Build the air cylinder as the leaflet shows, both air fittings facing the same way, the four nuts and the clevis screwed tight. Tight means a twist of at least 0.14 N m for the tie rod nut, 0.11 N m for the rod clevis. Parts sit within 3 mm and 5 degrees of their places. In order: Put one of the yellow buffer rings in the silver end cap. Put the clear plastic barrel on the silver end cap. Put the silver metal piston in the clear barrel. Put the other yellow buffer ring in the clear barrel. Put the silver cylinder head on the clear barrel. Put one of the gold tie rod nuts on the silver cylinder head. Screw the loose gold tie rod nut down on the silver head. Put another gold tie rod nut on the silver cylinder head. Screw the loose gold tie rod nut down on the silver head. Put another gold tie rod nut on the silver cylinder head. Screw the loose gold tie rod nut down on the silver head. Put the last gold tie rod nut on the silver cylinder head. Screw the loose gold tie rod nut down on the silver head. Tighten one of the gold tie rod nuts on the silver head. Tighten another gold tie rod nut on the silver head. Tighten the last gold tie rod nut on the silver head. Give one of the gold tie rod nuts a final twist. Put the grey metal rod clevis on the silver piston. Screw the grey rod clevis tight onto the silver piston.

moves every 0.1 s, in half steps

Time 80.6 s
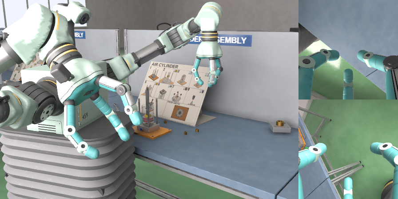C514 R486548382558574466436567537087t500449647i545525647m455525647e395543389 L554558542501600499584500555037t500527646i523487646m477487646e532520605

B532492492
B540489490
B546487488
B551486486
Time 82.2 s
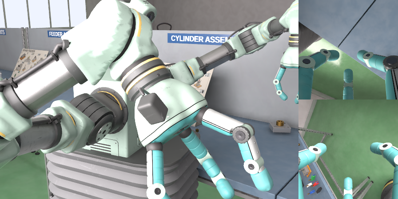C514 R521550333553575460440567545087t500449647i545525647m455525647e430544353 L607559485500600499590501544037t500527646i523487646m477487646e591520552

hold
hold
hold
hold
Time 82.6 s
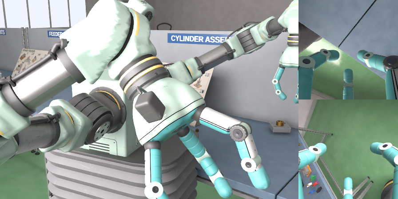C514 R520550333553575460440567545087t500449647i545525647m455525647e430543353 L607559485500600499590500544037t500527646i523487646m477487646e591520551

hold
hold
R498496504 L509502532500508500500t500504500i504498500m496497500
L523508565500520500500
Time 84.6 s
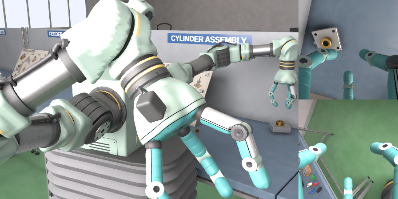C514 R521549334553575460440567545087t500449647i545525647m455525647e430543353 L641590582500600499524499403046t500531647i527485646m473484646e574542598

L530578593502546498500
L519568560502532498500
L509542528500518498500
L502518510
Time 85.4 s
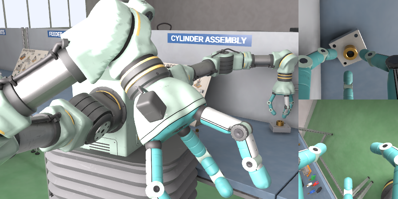C514 R521549334553575460440567545087t500449647i545525647m455525647e430543353 L647606598500600499495499400046t500531646i527485646m473484646e576547596

L494516498
L490532494502502500500
L490540496
L492536498
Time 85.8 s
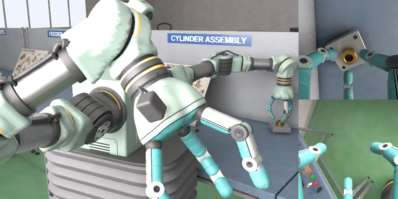C514 R521549334553575460440567545087t500449647i545525647m455525647e430543353 L646612598500600500494500400046t500531646i527485646m473484646e576549597

L496528498
L498520498
L498512500
hold
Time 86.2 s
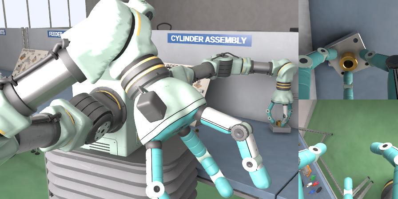C514 R521549334553575460440567545087t500449647i545525647m455525647e430543353 L646615597500600500494500400046t500531646i527485646m473484646e576551597

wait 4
L498496498
hold
hold
L496496498t500495500i496502500m504503500
hold
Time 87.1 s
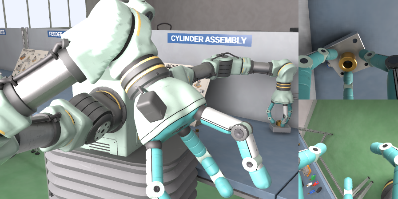C514 R521549334553575460440567545087t500449647i545525647m455525647e430543353 L646615597500600500494500400042t500528647i525485646m475485647e576551598

Lt500495500i496502500
L498496500t500495500i496502500m504502500
Lt500495500i496502500m504502500
Lt500495500i496502500m504502500
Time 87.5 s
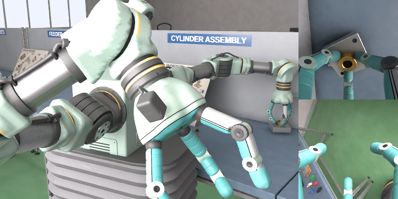C514 R521549334553575460440567545087t500449647i545525647m455525647e430543353 L646615597500600500494500400031t500522647i521488647m479488647e575551598

Lt500495500i496503500m504502500
Lt500499500i500501500m501500500
Lt500491496i488507494m513508494
Lt500481490i476514485m525514485
Lt500474485i468518477m532519477
Li469517479
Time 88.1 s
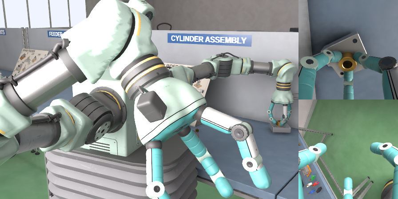C514 R521549334553575460440567545087t500449647i545525647m455525647e430543353 L646616597500600500494500400025t500519646i519490646m481489646e575551598

Lt500476486
Lm531517478
Lt500477487i470515480
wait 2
L496472500
L494448498
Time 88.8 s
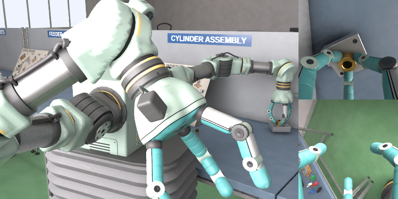C514 R521549334553575460440567545087t500449647i545525647m455525647e430543353 L646615597500600500494500400024t500518645i518490645m481489646e575551598

L484418484
L469400467
L449394445
L434396429i469514480
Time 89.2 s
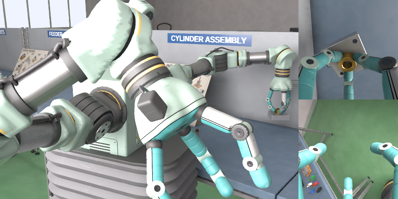C514 R521549334553575460440567545087t500449647i545525647m455525647e430543353 L640598591500600500494500400024t500518645i519490645m481489646e571546601

L422406414
L414414408
L410424402
L410432402
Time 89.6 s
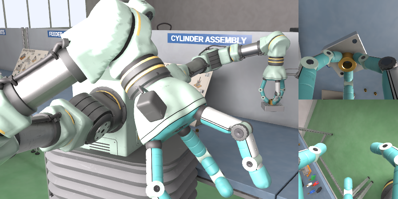C514 R521549334553575460440567545087t500449647i545525647m455525647e430543353 L626584575501600501494501400024t500518645i518490645m481489646e566545606

L414442408
L422454418
L435468433
L451480449
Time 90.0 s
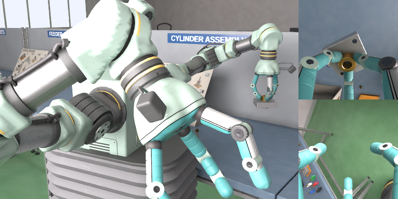C514 R521549334553575460440567545087t500449647i545525647m455525647e430543353 L613577561501600501494501400024t500518645i518490645m481489646e565543606

L471490469
hold
hold
hold
Li469513479m532517477
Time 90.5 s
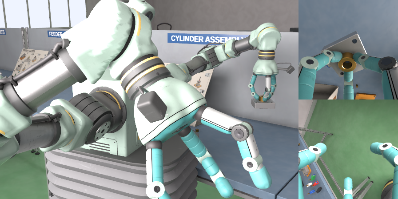C514 R521549334553575460440567545087t500449647i545525647m455525647e430543353 L611577558500600500494500400024t500518645i518490645m481489646e565543605

B493502502
B481504507
B468507512
B456510515
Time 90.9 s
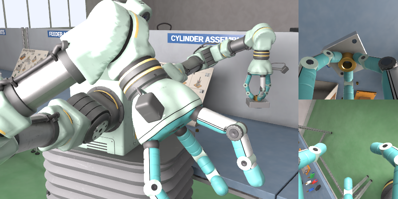C514 R520550336554575461439566544087t500449647i545525647m455525647e427544357 L607577562499600501495501400024t500518645i518489645m481489646e557543612

B447512518
L496494506 B441513521
B439513522
B441513521
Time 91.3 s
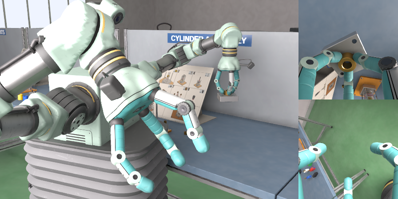C514 R507549358556574464437567540087t500449647i545525647m455525647e415543370 L579577589500600500502500400024t500518645i518489645m481489646e530543632

B446512519
B453510516
B463508513
B476506509
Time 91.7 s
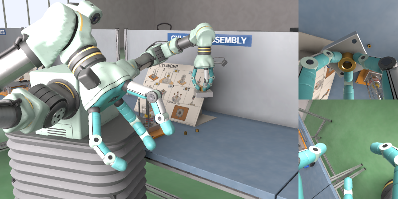C514 R498549372558574467435567537087t500449647i545525647m455525647e406543380 L560577606500600500506500400024t500518645i518489645m481489646e508543648

B489503504
B492503503
B484506506
Li468513480m533516478 B471511511
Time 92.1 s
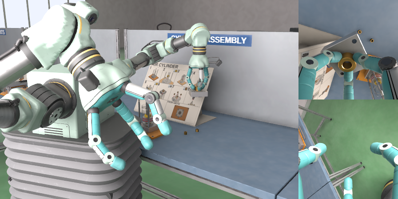C514 R497551376558575469434566536087t500449647i545525647m455525647e403543383 L554577611499600501508501400024t500518645i518489645m481489646e501542652

B459515515
B450518518
B444521520
B441522521
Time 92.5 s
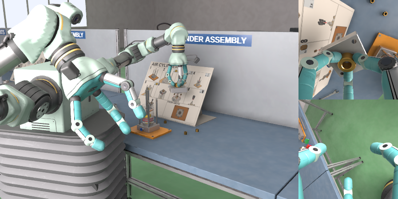C514 R485549395561574471433567532087t500449647i545525647m455525647e393544396 L530576632500600500513500401025t500517645i518489646m481489646e476543670

B442521521
B447519520
Lt500479488i468514479m533516477 B453517517
B462514514
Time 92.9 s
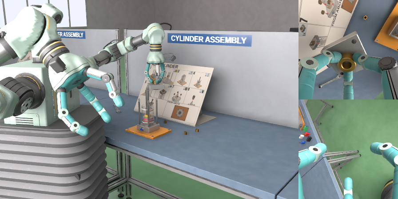C514 R474549414562574475431567528087t500449647i545525647m455525647e382543409 L505577653500600500519500402025t500517645i518489646m481489646e449543687

B474510510
B488505505
hold
hold
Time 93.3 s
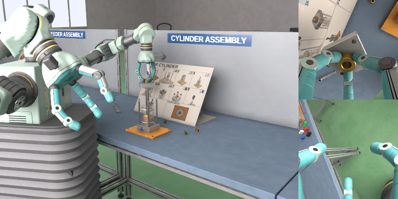C514 R470549419562574476431567527087t500449647i545525647m455525647e378543413 L496576660500600500521500402025t500517645i518489646m481489646e441543692

hold
hold
hold
hold
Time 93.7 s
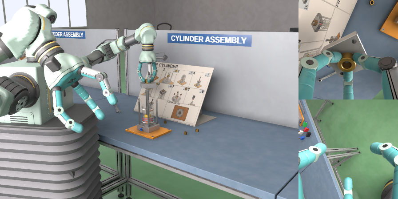C514 R470549419562574476431567527087t500449647i545525647m455525647e378543413 L497577659500600500521500402025t500517645i518489646m481489646e441543693

hold
hold
hold
Lt499480489m534516476
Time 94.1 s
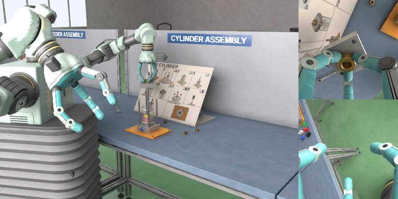C514 R471550419562575476430567527087t500449647i545525647m455525647e378543413 L497577659500600500521500402025t500517645i518489646m481489646e441543692

hold
hold
L498484486500490500500
L499470468500474500500
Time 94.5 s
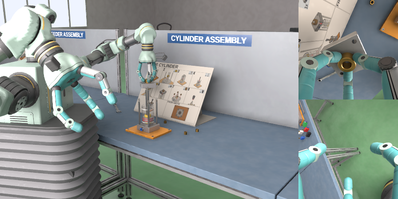C514 R470549419562575476431567527087t500449647i545525647m455525647e378543413 L497576659500600500522500402025t500517645i518489646m481488646e441542692

L497456446500454500500
L497452434500440500500
L495452432500432500500
L495456434500428500500
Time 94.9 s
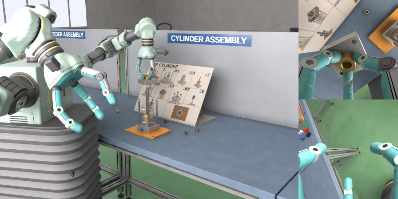C514 R471549419562575476430567527087t500449647i545525647m455525647e378543413 L497570650500600500548500412025t500517645i518489646m481488646e446537688

L497462440500426500500
L497464442500426500500
L497466444500426500500
L497468444500426498500
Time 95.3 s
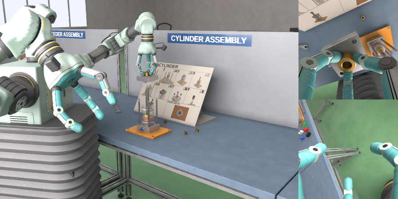C514 R471549419562575476430567527087t500449647i545525647m455525647e378543413 L497563638500600501584501446025t500517645i518489646m481488646e453533684

L497470446500426500500
L497472446500426500500e531476469
L497472446500426500500e531476467
L497472444500426500500e529474467
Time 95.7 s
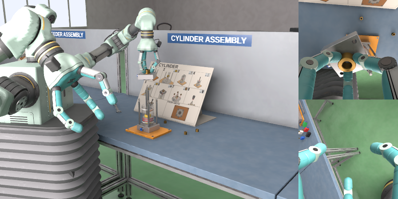C514 R470550419562575476430567527087t500449647i545525647m455525647e378543413 L497559628500600501599500489025t500517645i518489646m481488646e458529678

L497474442498426498500e533478463
L497476440498426500500e533478461
L497480438500426500500e533478459
L497480434500428500500t499481490e537482455
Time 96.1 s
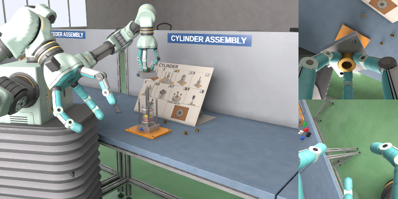C514 R470549418562575476431567527087t500449647i545525647m455525647e378543413 L497556618500600500596500528025t500517645i518489646m481488646e464525672

L498492428500428500500e545494451
L498506424500428500500
L497524438500438500500
L497538462498454500500
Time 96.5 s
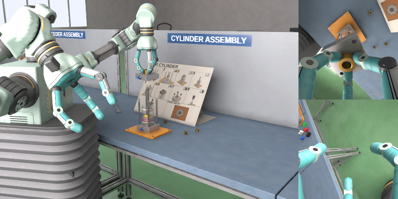C514 R470550418562575476430567527087t500449647i545525647m455525647e378543413 L497556604500600501572500570025t500518645i518489646m481488646e472526663

L496536484498472500500
hold
hold
hold
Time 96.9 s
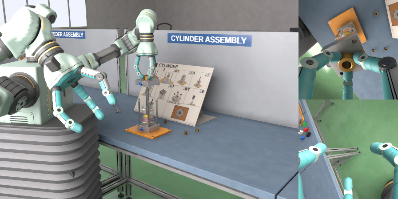C514 R471550418562575476430567527087t500449647i545525647m455525647e378543413 L497562602500600500562500578025t500518645i518489646m481488646e475530662

hold
hold
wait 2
L498496504
hold
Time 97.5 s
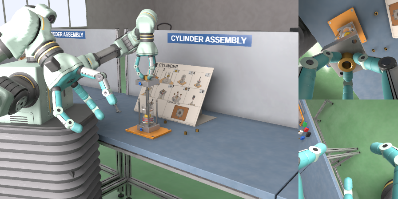C514 R470550418562575476430567527087t500449647i545525647m455525647e378543413 L497562602500600500562500578025t500518645i518489646m481488646e475530662

hold
L498496502
Li467513479m534516475
hold
L498500502
L498516504498500500500
L498528504
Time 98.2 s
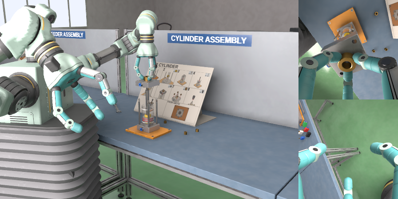C514 R470550418562575476431567527087t500449647i545525647m455525647e378543413 L497564602500600500563501578025t500518645i518488646m481488646e475531663

L498530504498498500500t499482491
L498528502
L498532502
L498538502
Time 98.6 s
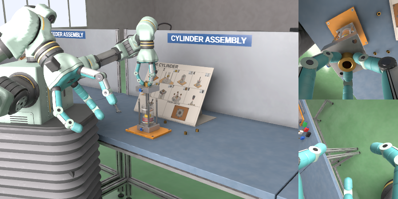C514 R470550418562575476430567527087t500449647i545525647m455525647e378543413 L497570602500600499562501579025t500518646i518488646m481489646e475536664

L498542502
L498540502
L498534502
L498524502
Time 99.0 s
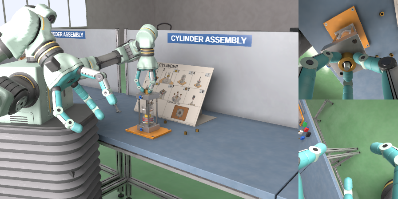C514 R470550418562575476430567527087t500449647i545525647m455525647e378543413 L497578602500600499562501579025t500518646i518488646m481489646e476541666

hold
hold
hold
L498508500498502500500
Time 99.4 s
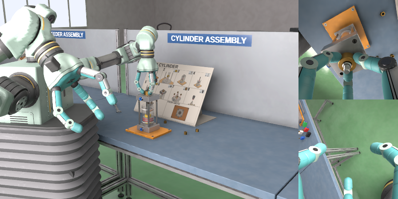C514 R470550418562575476430567527087t500449647i545525647m455525647e378543413 L497579602500600499562501579025t500518646i518488646m481489646e476542666

L498518500
L498526500
L498524502
L498520502
